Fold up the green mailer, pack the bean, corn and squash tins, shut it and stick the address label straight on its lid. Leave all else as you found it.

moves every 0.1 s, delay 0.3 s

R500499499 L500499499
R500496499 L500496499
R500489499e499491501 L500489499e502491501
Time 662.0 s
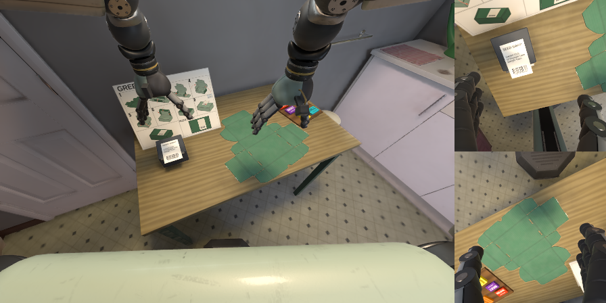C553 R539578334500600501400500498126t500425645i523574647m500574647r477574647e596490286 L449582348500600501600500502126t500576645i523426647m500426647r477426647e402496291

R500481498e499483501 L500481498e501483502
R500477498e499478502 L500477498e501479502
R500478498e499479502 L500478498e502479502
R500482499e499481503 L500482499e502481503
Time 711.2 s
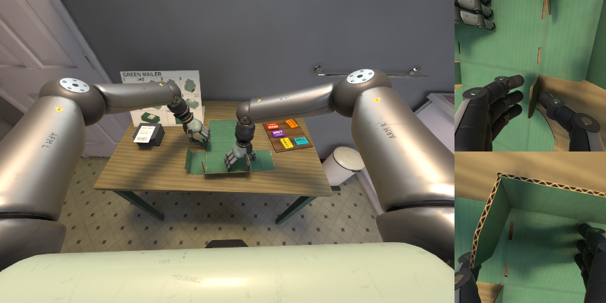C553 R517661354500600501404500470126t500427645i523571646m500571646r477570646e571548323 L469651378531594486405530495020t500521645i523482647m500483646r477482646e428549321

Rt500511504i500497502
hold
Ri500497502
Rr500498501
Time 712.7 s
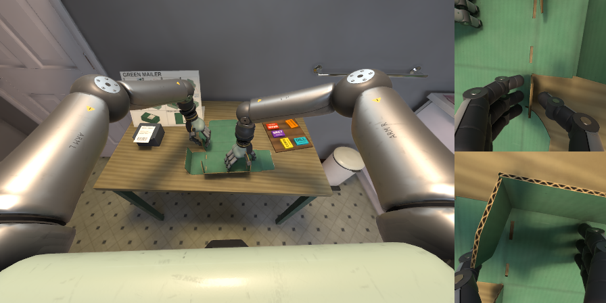C553 R517661354500600501404500470125t500427645i523571647m500570647r477571647e571548323 L468651379523596484403523495005t500513643i523483647m500490644r477483646e432550321

Lt500479487m500515492
Rm500497501 Lm500517492
Lt500482488
Lt500483489m500519491
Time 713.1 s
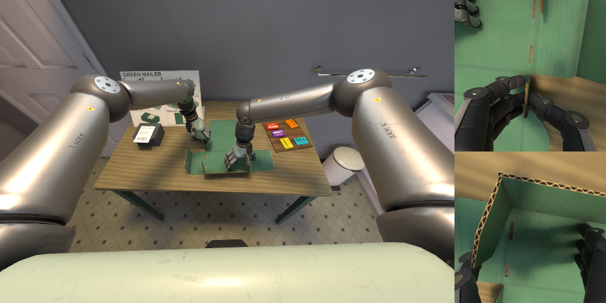C553 R517661354500600501404500470125t500427645i523571647m500570647r477571647e571548323 L468651379523596484403523495000t500504641i523484646m500489643r477484646e432550321

L499499500
hold
hold
Rm500497501
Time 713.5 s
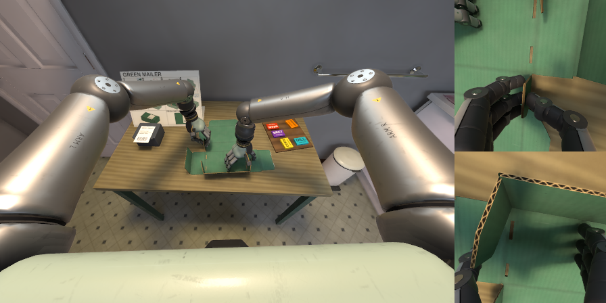C553 R517661354500600501404500470125t500427645i523571647m500570647r477571647e571548323 L468651379523596484403523495000t500502640i523484646m500488643r477484646e432550321

hold
hold
L499498500
Rr500497501
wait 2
L499498499505501499500
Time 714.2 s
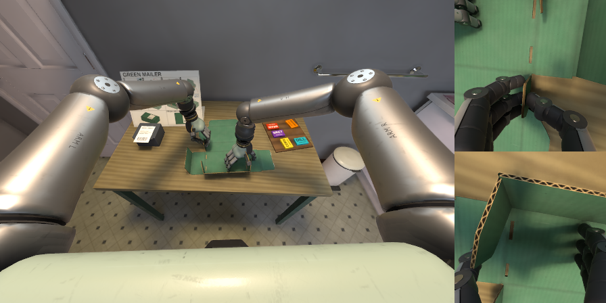C553 R517661354500600501404500470125t500427645i523571647m500570647r477571647e571548323 L468651378523596484403523495000t500502641i523484646m500488644r477484646e431550321

L498498496511501499500
L498496493513500498500
L499496492513500498500
L500496491514501498500
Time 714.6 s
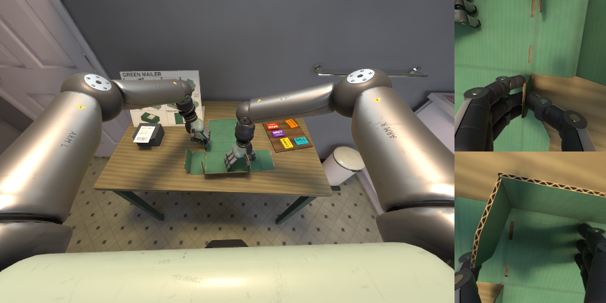C553 R517661354500600501404500470126t500427645i523571646m500570647r477571647e571548323 L467651378524597491403524498000t500502641i523484646m500488644r477484646e423547320

L500496490516502499500
L500496488517502499500
L501496486518501499500
L501497485519502501500
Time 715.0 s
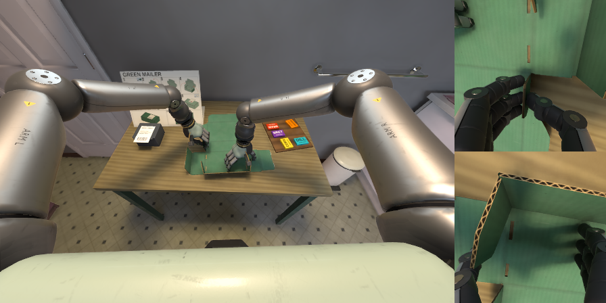C553 R517661354500600501405500470126t500427645i523570647m500570647r477571647e571548323 L467650375526596513403526504000t500502641i523484646m500488644r477484646e407544315

L502499484519503502500
L503501482518503504500e483509490
Re496507501 L503503479516502505500e487514493
L504506477512502508500e498512500
